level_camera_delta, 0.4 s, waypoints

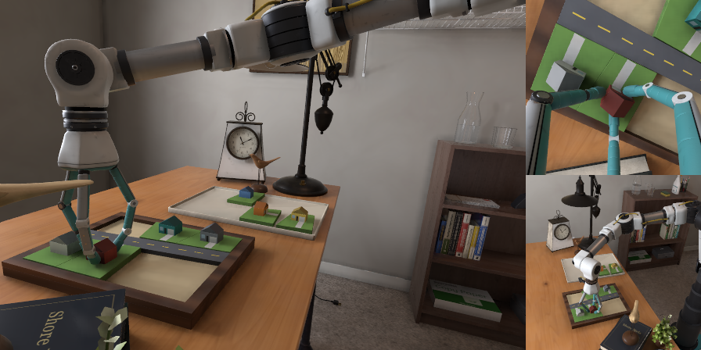R -259 256 480, 4 100 0, 96 -4 -29, 28, tips 0 -18 199, 18 12 199, -18 12 199. Base. Camera 297, 1 22 98, 100 -7 0

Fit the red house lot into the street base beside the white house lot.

R500491500502500499503t500499500i502501500m499501500 B500500500
